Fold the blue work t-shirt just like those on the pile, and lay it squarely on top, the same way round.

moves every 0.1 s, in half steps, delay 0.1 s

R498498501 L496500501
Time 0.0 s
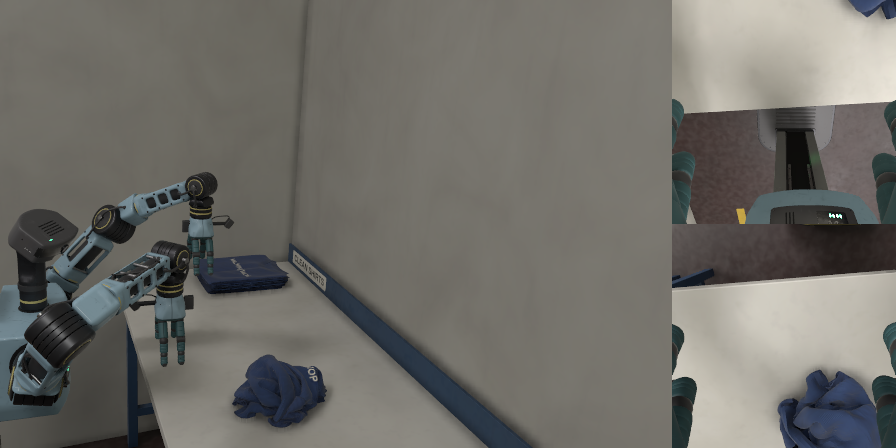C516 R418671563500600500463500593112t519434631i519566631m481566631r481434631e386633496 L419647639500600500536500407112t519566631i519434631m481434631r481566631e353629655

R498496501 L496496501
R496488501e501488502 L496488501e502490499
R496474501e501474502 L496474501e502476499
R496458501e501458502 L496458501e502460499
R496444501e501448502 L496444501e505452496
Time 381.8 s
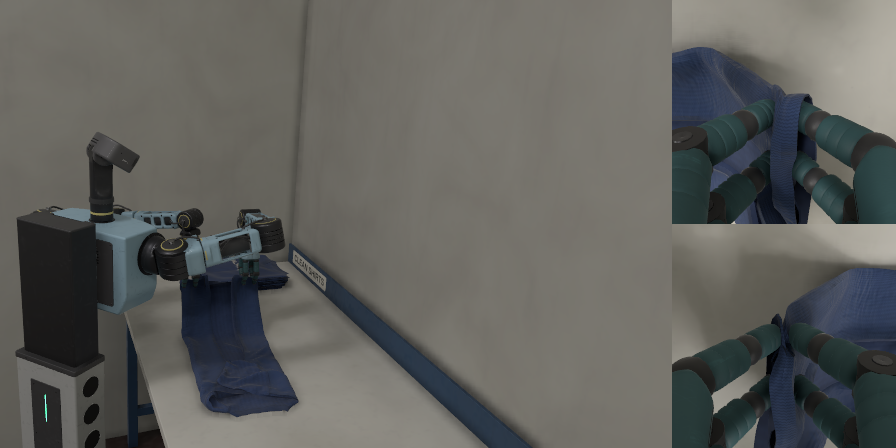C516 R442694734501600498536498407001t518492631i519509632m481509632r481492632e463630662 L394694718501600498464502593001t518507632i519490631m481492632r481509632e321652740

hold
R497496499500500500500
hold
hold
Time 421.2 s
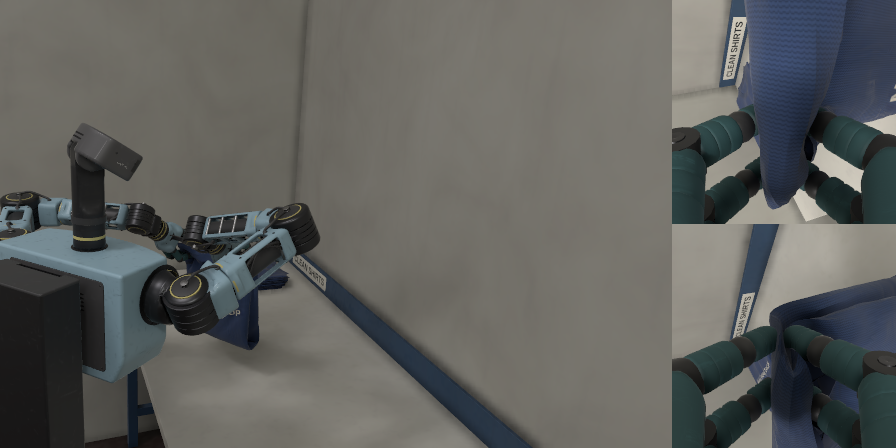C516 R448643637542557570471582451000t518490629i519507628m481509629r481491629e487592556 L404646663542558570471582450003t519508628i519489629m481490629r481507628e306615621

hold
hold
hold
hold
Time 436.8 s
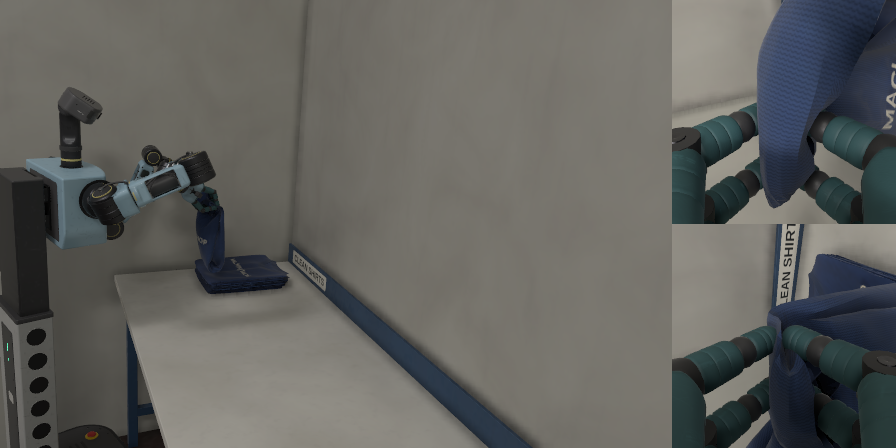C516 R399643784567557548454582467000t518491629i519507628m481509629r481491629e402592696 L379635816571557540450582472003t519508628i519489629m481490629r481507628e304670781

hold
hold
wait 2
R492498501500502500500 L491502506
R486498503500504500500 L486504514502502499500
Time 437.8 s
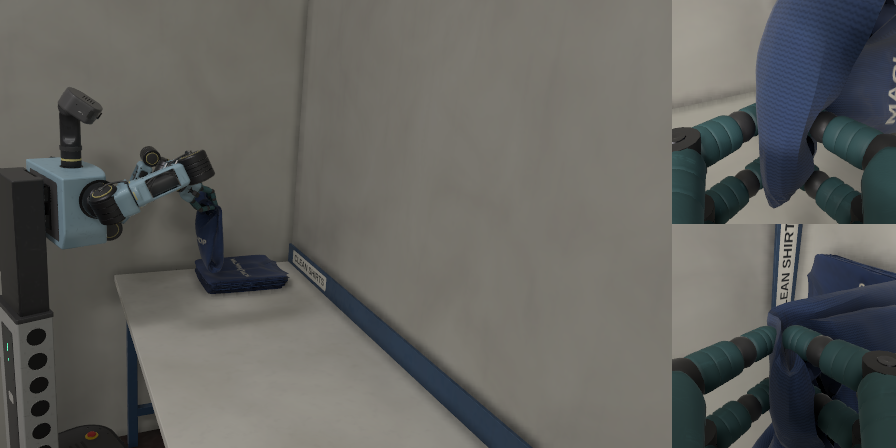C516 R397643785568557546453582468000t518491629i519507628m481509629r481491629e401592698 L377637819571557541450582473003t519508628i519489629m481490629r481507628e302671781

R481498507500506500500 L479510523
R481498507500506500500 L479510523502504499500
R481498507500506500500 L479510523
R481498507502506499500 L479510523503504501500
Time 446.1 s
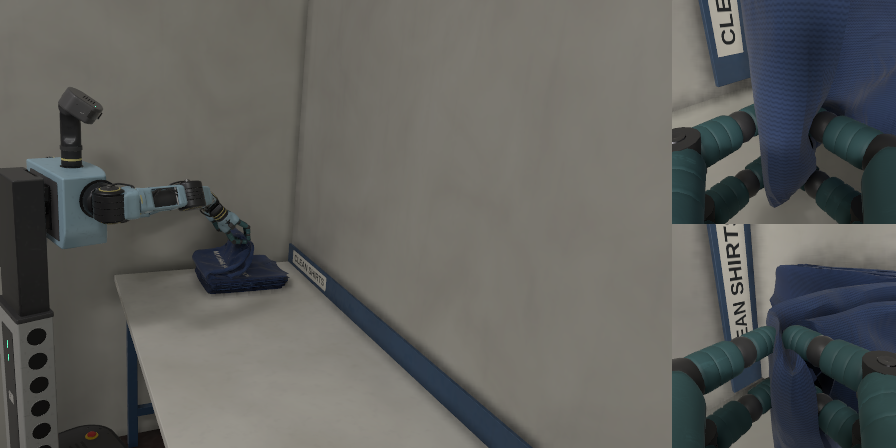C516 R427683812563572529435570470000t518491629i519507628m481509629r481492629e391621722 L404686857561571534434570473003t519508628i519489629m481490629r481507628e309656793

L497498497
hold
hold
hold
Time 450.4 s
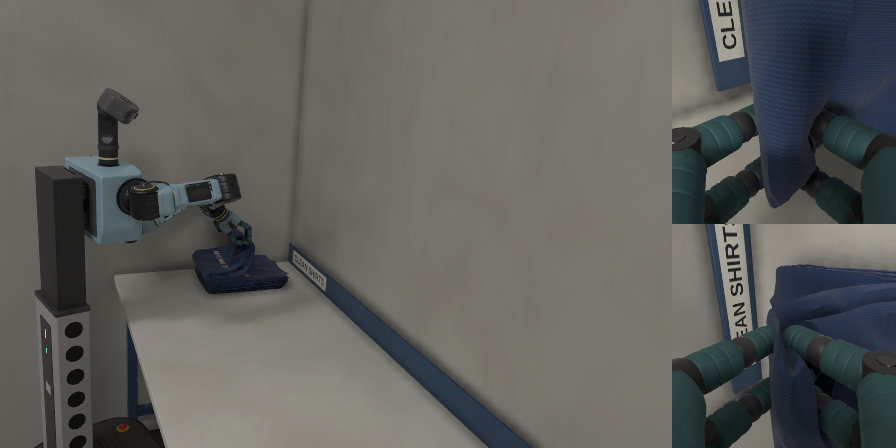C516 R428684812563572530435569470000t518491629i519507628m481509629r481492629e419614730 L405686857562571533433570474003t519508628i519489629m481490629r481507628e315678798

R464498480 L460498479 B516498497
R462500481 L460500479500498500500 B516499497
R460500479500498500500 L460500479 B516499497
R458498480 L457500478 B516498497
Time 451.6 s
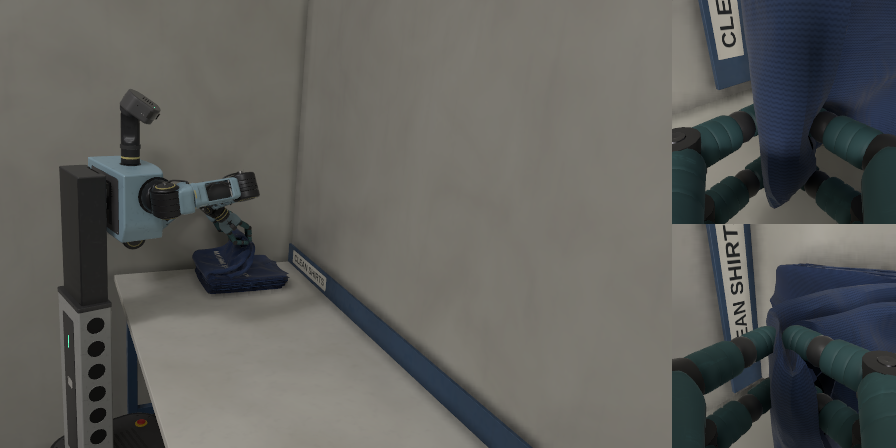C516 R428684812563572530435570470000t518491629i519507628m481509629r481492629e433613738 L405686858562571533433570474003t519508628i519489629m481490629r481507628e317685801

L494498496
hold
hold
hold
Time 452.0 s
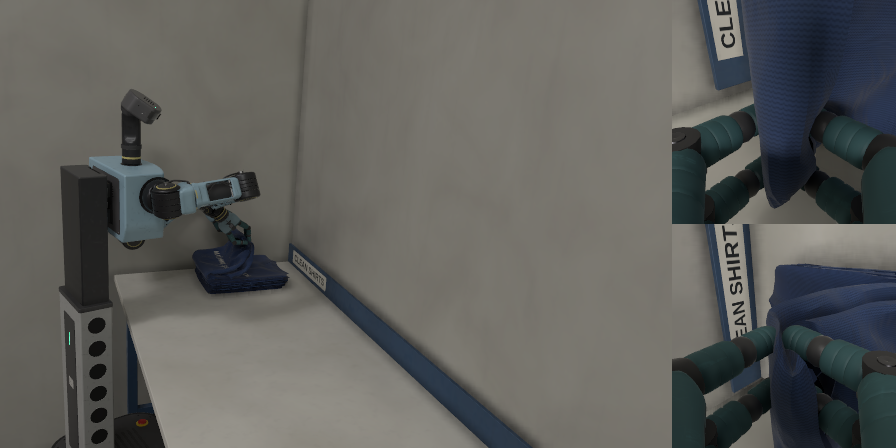C516 R427684812563572530435570470000t518491629i519507628m481509629r481492629e433613738 L404686857562572533433570474003t519508628i519489629m481490629r481507628e317685801

hold
R507508502499500503500 L507506502499500503500
R515514505 L513514506498500505500
R521522509498500505500 L518520508498500505500
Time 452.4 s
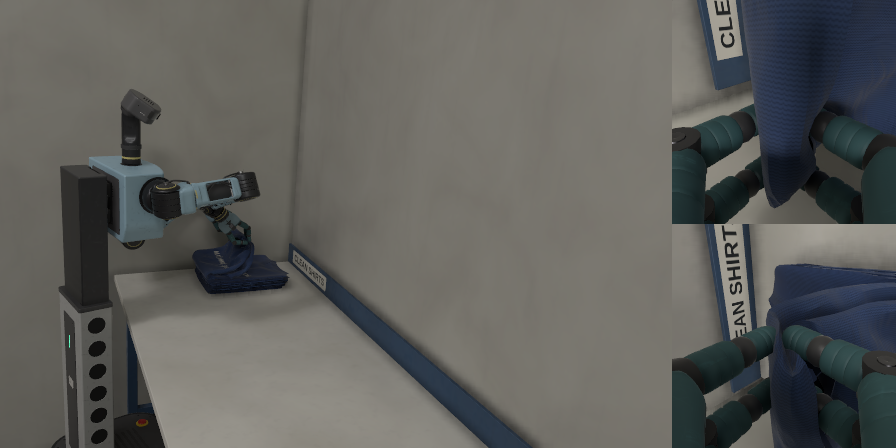C516 R427684812563572530435569469000t518491629i519507628m481509629r481492629e433613738 L405686857561572533433569473003t519508628i519489629m481490629r481507628e317685801

R523524510498500505500 L523524508498500505500
R526524511497500508500 L523522510498500505500
R525524509 L523522510498498507500
R523524510497500508500 L521522511497498508500
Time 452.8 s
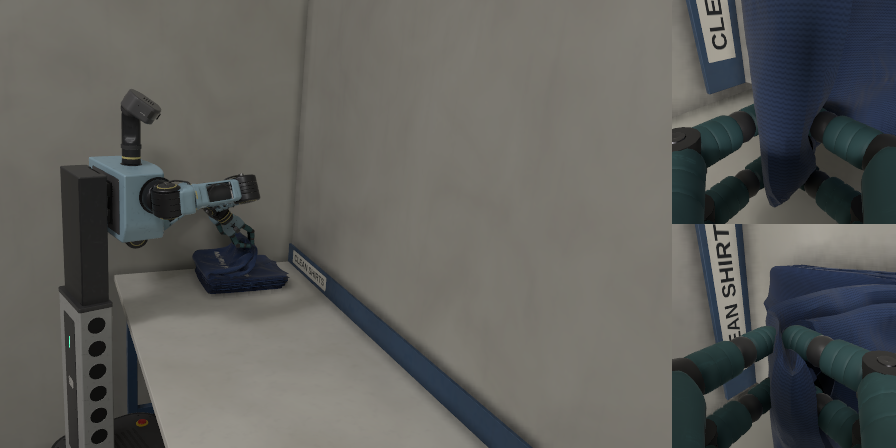C516 R431688814560574528433567468000t518491629i519507628m481509629r481492629e434616738 L408690859559574532431567472003t519508628i519489629m481490629r481507628e320684802

R523524510498500507500 L521522511
R524524512498500507500 L521522511496500506500
R525526509498500505500 L521522511498500505500
R523526510498500505500t501520489 L521524511497500508500
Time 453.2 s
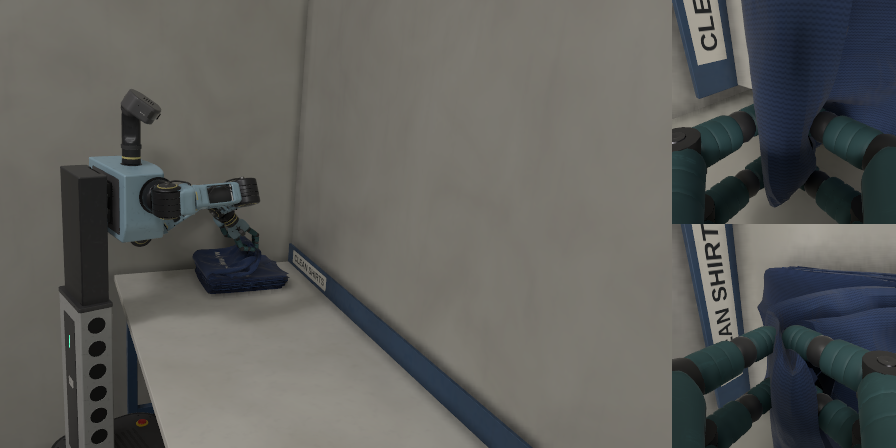C516 R435692816557577527430564467000t518491629i519507628m481510629r481492628e434618738 L412694861556577531429564470003t519508628i519490629m481490629r481507628e323683804

R523524510496500506500 L521524511
R524524512497500508500 L523524510497500508500
R523524510 L523522508
R523524510498500507500 L521520509497498508500
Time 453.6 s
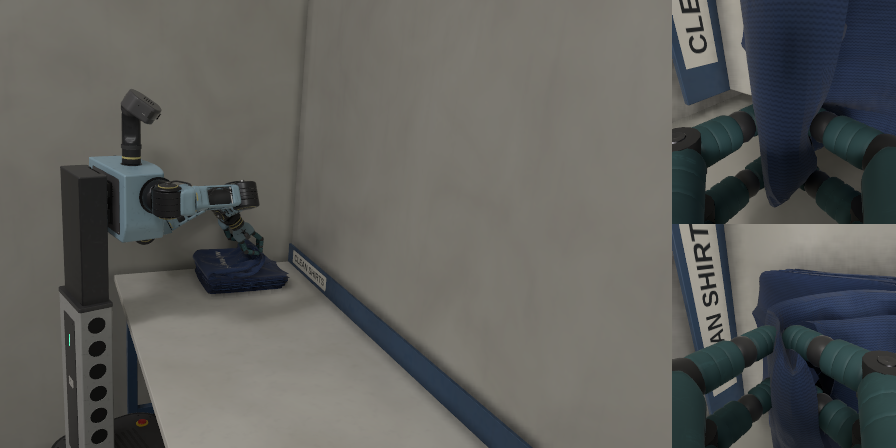C516 R439696818555580525428560466000t518491629i519507628m481510629r481492628e434621739 L415698863553580529426560469003t519508628i519490629m481490629r481508628e327681806

R521522509498500507500 L518518508497498508500
R518522508497498508500 L516518509497498508500
R516520507497500508500 L516518507497500508500
R516520507497500508500i500471480 L516518507
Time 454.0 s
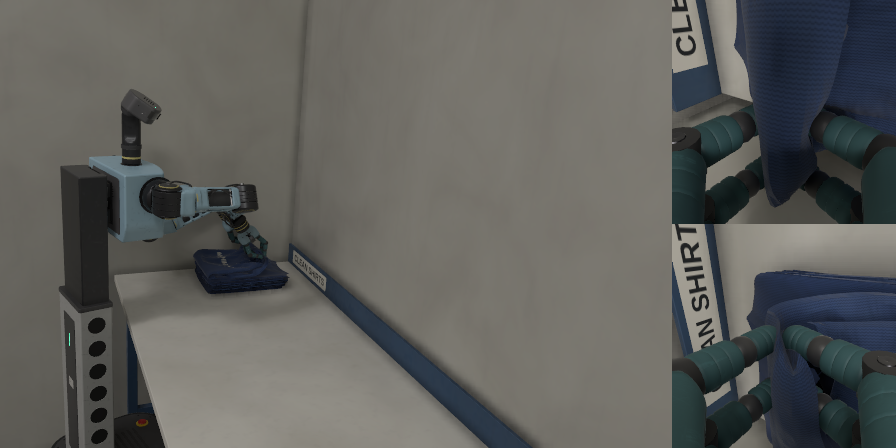C516 R443700820551582524425557465000t518491629i519507628m481510629r481492628e433624739 L419702865549582528424556467003t519508628i519490629m481490629r481508628e331679808

R517520506498500507500 L516518507498500507500
R518520508498500507500 L516516507498500507500
R518522508498500507500 L516516507497500508500
R517522506497500508500 L516518507497500508500
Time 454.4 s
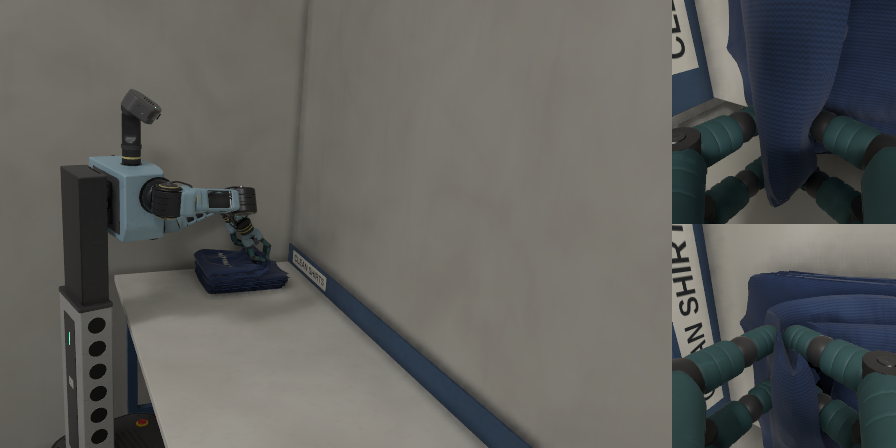C516 R445704821548585523423553464000t518491629i519507628m481510629r481492628e432627740 L421705866546585527422553466003t519508628i519490629m481490629r481508628e334676810

R517520506497500508500t500520489m500468478 L516518509497500508500
R517520506497500508500 L516518509497500508500
R516520507498500507500 L516518507497500508500
R516518507498500507500 L515516505497500508500
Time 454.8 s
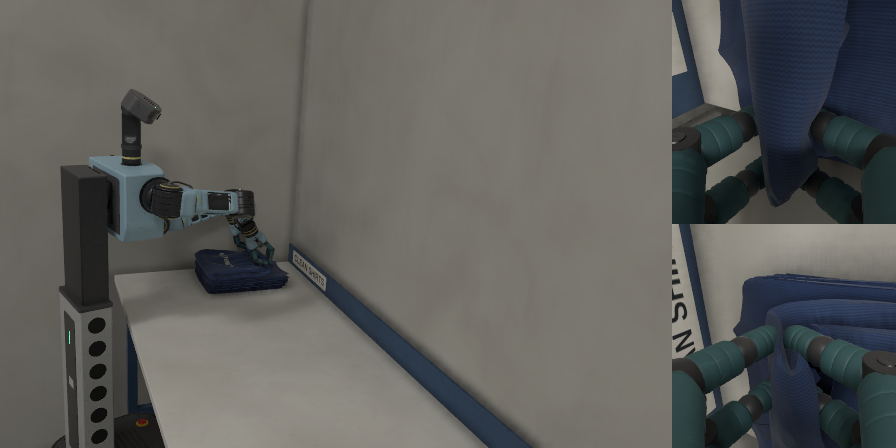C516 R448708823544587521421549463000t518491629i519507628m481510629r481492628e430630741 L424708868542587525420549465003t519508628i519490629m481490629r481508628e338673812

R512516504497500508500 L512512504497500508500
R512514504497500508500 L510510503497498508500
R510512503497500508500 L510510503497498508500
R510514503497500508500 L510510503497500508500
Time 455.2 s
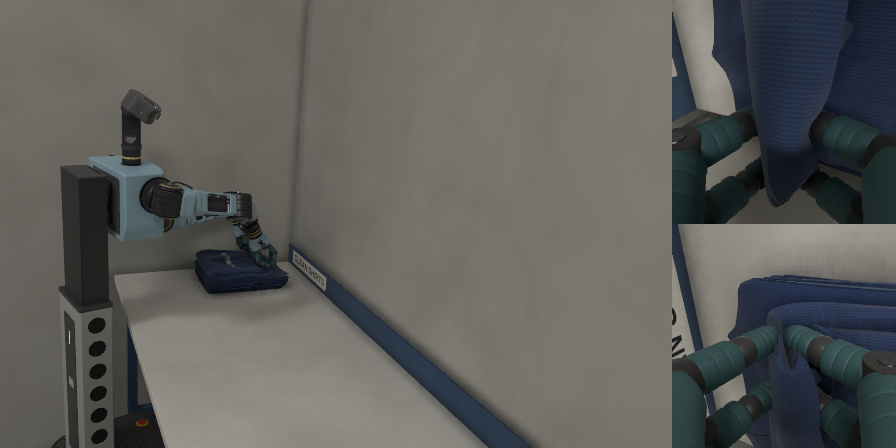C516 R451711824540590519419544462000t518491629i519507628m481510629r481492628e428632742 L426711869538589523418544464003t519508628i519490629m481491629r481508628e341670814

R509512501497500508500 L510512505497500508500
R510512503497500508500 L509510505497500508500
R509512501497500508500 L508512503497500508500
R505510502
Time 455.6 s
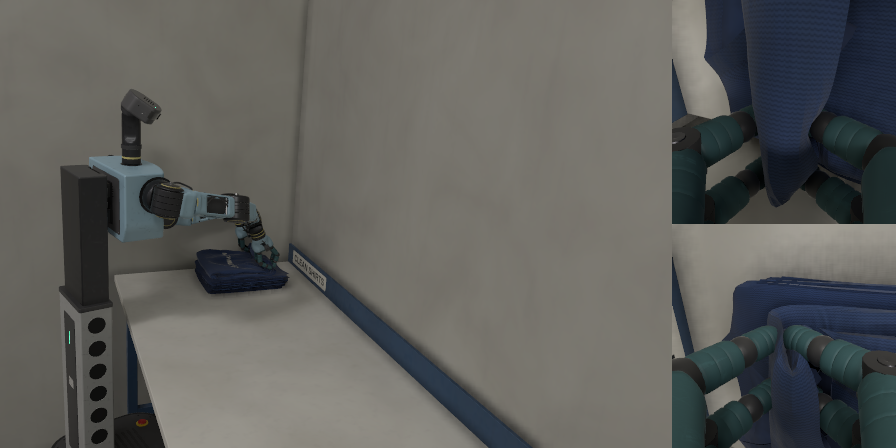C516 R452713825536592517417540461000t518491629i519507628m481510629r481492628e426635744 L428713870534592521416540463003t519508628i519490629m481491629r481508628e345666816

hold
R501502497
L499500498
hold
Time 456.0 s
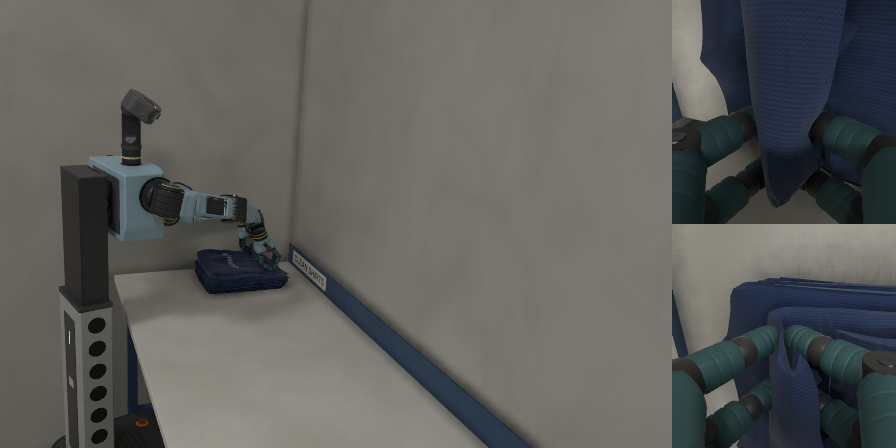C516 R453714825534593516416537460000t518491629i519507628m481510629r481492628e424636745 L429714870532593520415538463003t519508628i519490629m481491629r481508628e347663817

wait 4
R503500497 L503500497500498500500
R507500495 L506502498
R509502496 L509502496
R511502496 L509502496
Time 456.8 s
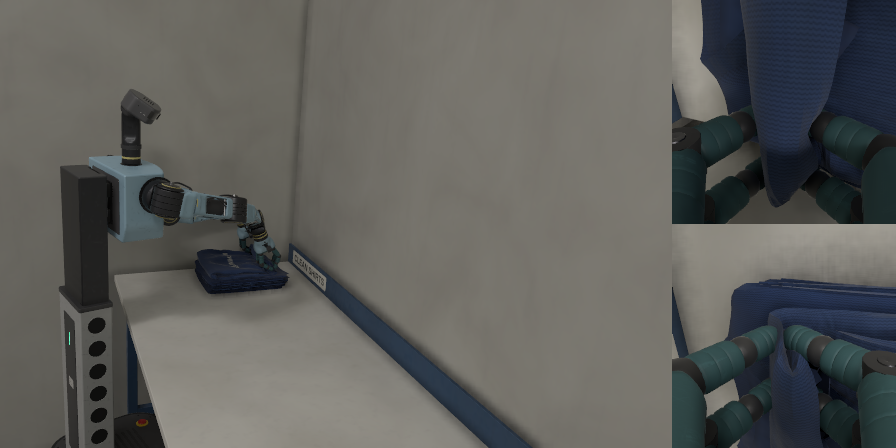C516 R453714825534593516416537460000t518491629i519507628m481510629r481492628e424636745 L429714870532593521415537462003t519508628i519490629m481491629r481508628e347663817

L507502497
hold
hold
L501500497
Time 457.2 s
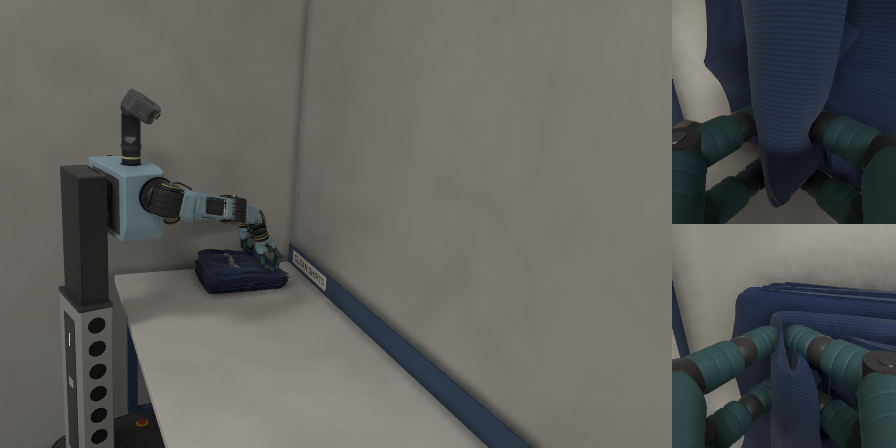C516 R455715825534593516416537460000t518491629i519507628m481510629r481492628e424637745 L430715870532593521415537462003t519508628i519489629m481491629r481508628e349661817

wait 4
L499498498
R500498496e503504501 Le505508502
Re508506499 Le503518503
Re512512497 Le503526503
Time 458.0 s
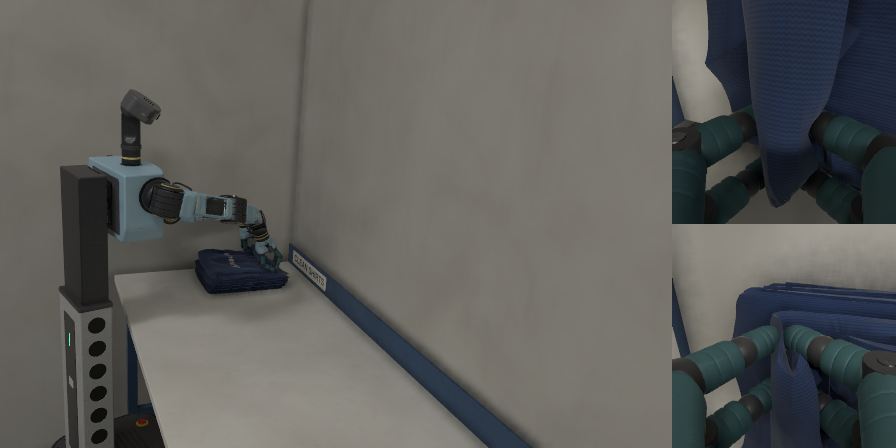C516 R455715825534593516416537461000t518491629i519507628m481510629r481492628e424637745 L431715870532593520415537462003t519508628i519489629m481491629r481508628e349661817

R499496498e511516496 Le503532503
Re513520495 L499498498e506536504
Re513522495 Le506540504
R501498497e513524495 Le507540506
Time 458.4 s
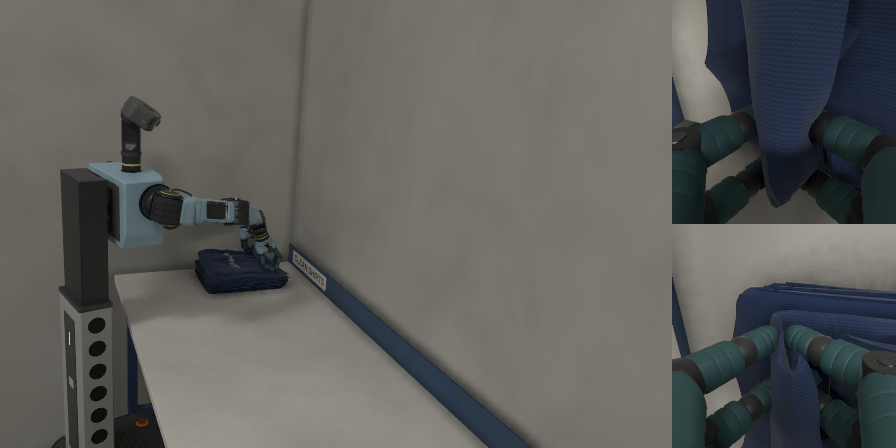C516 R455715825534593516416538461000t518491629i519507628m481510629r481492628e426638744 L431715870532593521415537462003t519508628i519489629m481491629r481508628e349667817

Re511524496 Le507540506
Re509526496 Le507538508
Re509526496 Le509538507
Re507528497 Le509538507
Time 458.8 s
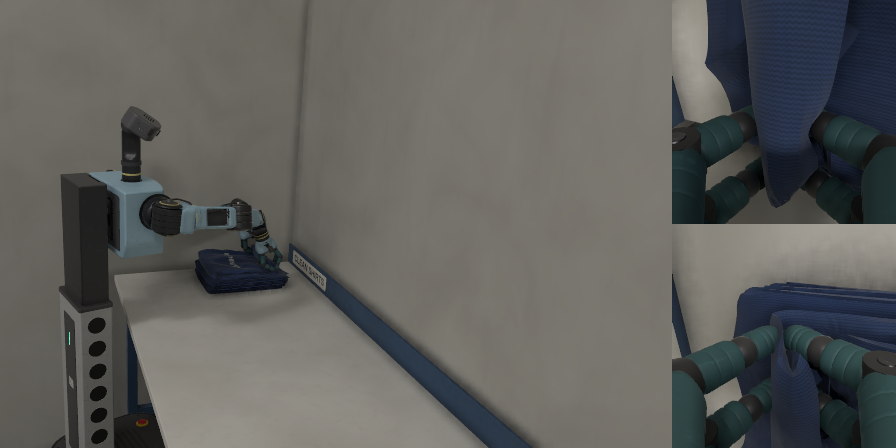C516 R455714825534593516416538460000t518491629i519507628m481510629r481492628e429642743 L431715870532593521415538462003t519508628i519489629m481491629r481508628e349674818

Re507528497 Le509536507
Re506528498 Le509534507
R499500498e504528499 L499500498e512532508
Re502528499 Le511530506
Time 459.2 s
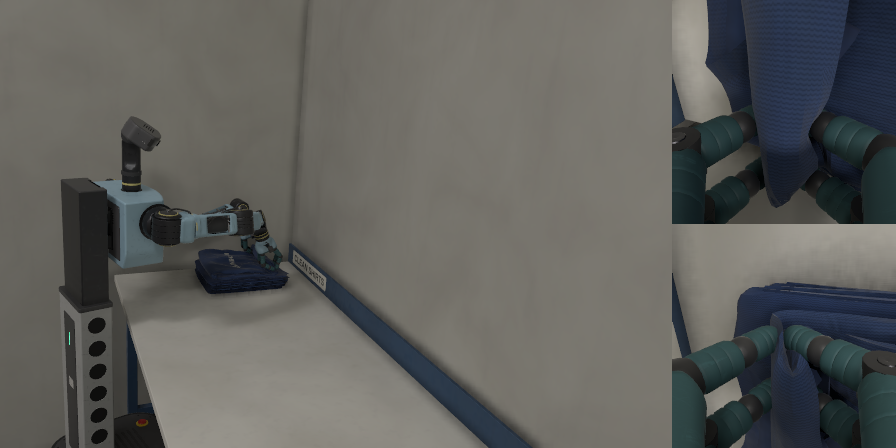C516 R455714825534593516416538460000t518491629i519507628m481510629r481492628e431646742 L431715870532593521415538462003t519508628i519489629m481491629r481508628e350681818

R499502498e500524500 Le509524507
Re500518500 Le509516505
L499502498
hold
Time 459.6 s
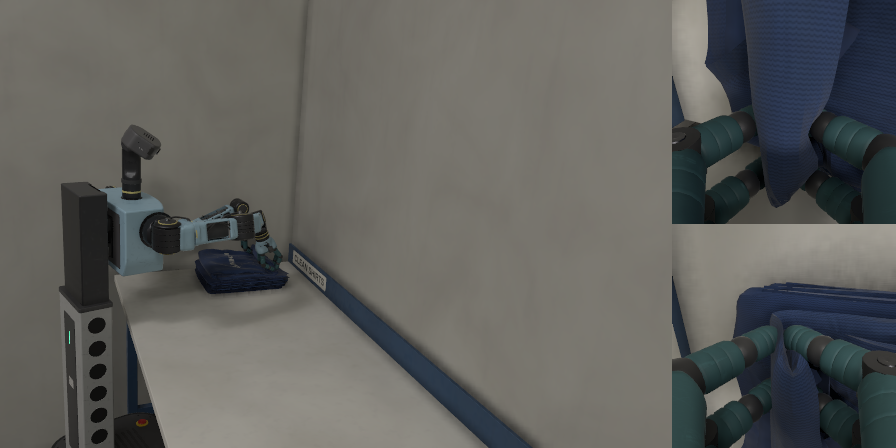C516 R455715825534593516416537460000t518491629i519507628m481510629r481492628e432649741 L431715870532593521415537462003t519508628i519490629m481491629r481508628e351685819

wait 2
R501500497t500518491i500474483m500470481r500527483 L502500499t499482490i500529481m500528482r500474483
R504500499t500506497i500489493m500486492r500512493 Lt499495497i500514492m500513493r500489494
Rt500489501i500510501m500507500r500490501 L504498500t499511502i500493501m500492501r500510502
R504498499t500482503i500519503m500517502r500481503 Lt500518503i500484502m500483503r500519503
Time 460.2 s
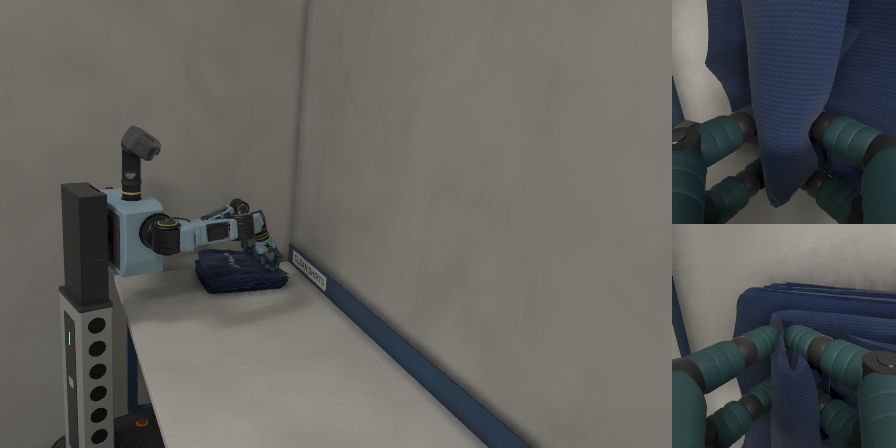C516 R455715825534593516416537460000t518491629i519507628m481510630r481492628e432649741 L431715870532593521415537462004t519509628i519489629m481490629r481508628e351686819

R504498499t500481503i500522503m500519502r500479503 L504498500t500519503i500483502m500481502r500521503
R504498499t500489501i500515502m500517501r500485502 Lt500515501i500486501r500520502
R502498499t500497500i500508501m500513501r500494501 L502498499t500511500i500494500m500494500r500516501
R502498499i500504500m500510500r500499500 L502500499i500499500m500499500r500514501
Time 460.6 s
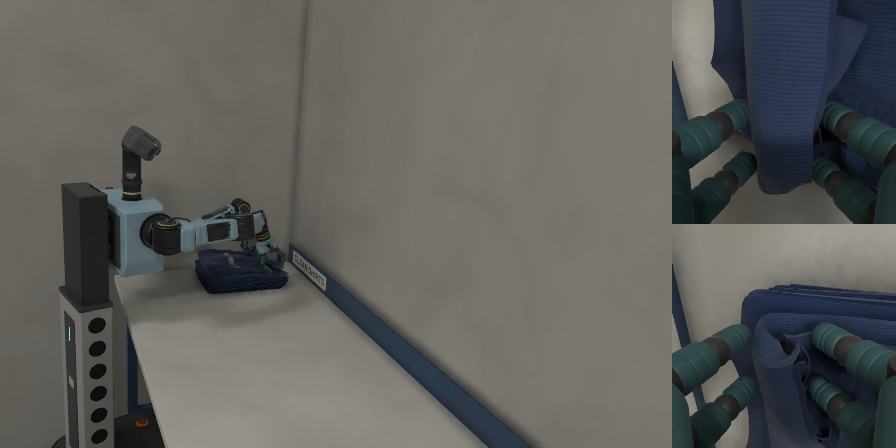C516 R456714825534593516416537461037t518472631i519526631m481525631r481473631e432649741 L432714871532593521415538462037t519527631i519474631m481473631r481523630e352685820

R503498501r500501500 L503500501t500503500i500502500m500501500r500505501
Lt500494499i500509498m500508498r500491499
R503498501m500505501 L500500500t500486497i500518495m500518495r500479495
Ri500500501m500504501 L502500499t500481495i500526490m500526490r500471490
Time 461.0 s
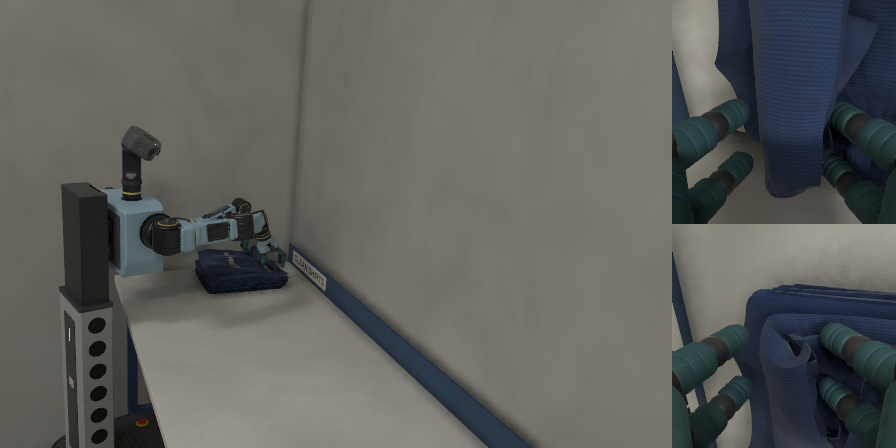C516 R457714826534593516416537461041t518473631i519529631m481530630r481472631e431650741 L433714871532593521415537462039t519529630i519474631m481473631r481529631e353684820

R502498499i500499500m500503501 L503498501t500487497i500518494m500518494r500480494
Rm500502501 Lt500494500i500507499m500507499r500492499
Ri500498500m500501501 Lt500499502i500499502m500500502r500499502
Rm500500501 Lt500500501i500497502m500498502r500501502
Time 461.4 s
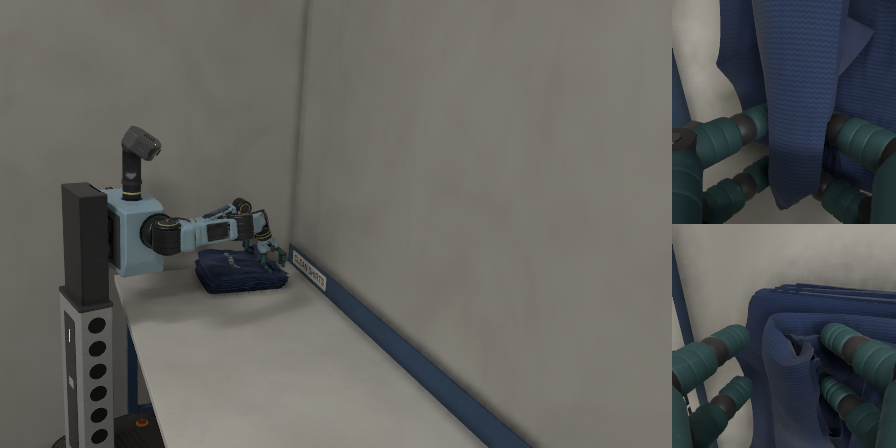C516 R457714826534593516416537460040t518473631i519529631m481531631r481472631e431650742 L433714871532593521415537462007t519515628i519491626m481490626r481510626e353683820

Rm500499501 Lt500500501i500497502m500498502r500502502
Ri500499500 Lt500500501i500497502m500498502r500502502
Rm500498500 Lt500501501m500498501r500503501
Li500498501m500498501r500502501
